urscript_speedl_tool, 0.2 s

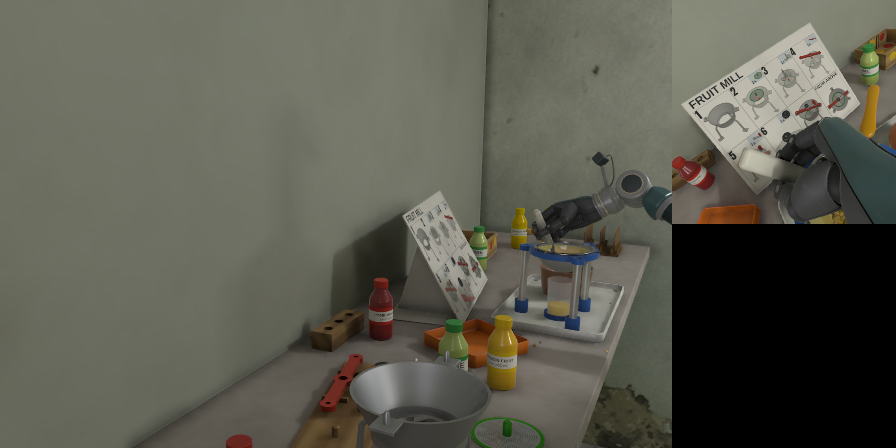R 466 327 1483, -77 55 -31, -32 9 94, 0, tips 15 40 121, 23 56 124, 4 55 123, -8 30 84, -21 40 96. Base. Camera 540, 0 20 98, 100 1 0

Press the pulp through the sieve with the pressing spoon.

speedl(in_tool([0.000, 0.000, 0.000, 0.00, 0.00, 0.00]), a=5)
rq_move(255)
set_thumb([0.000, 0.000, 0.000])
set_index([0.000, 0.000, 0.000])
set_middle([0.000, 0.000, 0.000])
set_ring([0.000, 0.000, 0.000])
set_little([0.000, 0.000, 0.000])
set_base([0.000, 0.000, 0.00])
